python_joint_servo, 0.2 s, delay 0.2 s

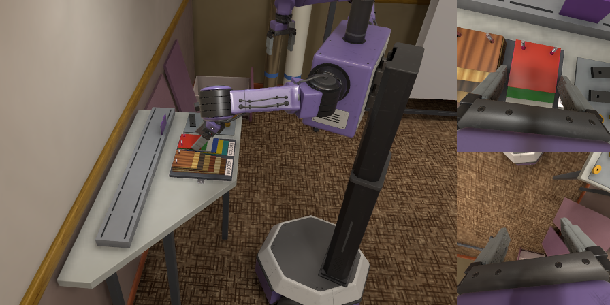R joints 155 73 34 129 74 105 -128, 383 -291 257, 0 0 -100, 62 79 0, 94. L joints 93 41 56 115 -115 -85 -40, 510 189 49, 53 22 -82, 38 -92 0, 94. Torso joints 780. Base. Camera -114 1199 935, 34 -70 -63, -89 -45 2
right.servo_j([2.706, 1.277, 0.601, 2.257, 1.296, 1.826, -2.227])
right.gripper.move(0.094)
left.servo_j([1.618, 0.708, 0.983, 2.004, -2.004, -1.480, -0.704])
left.gripper.move(0.094)
torso.move(0.780)
base.move(0.000, 0.000, 0.000)

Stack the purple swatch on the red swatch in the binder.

left.servo_j([1.634, 0.734, 1.029, 2.028, -1.964, -1.520, -0.598])
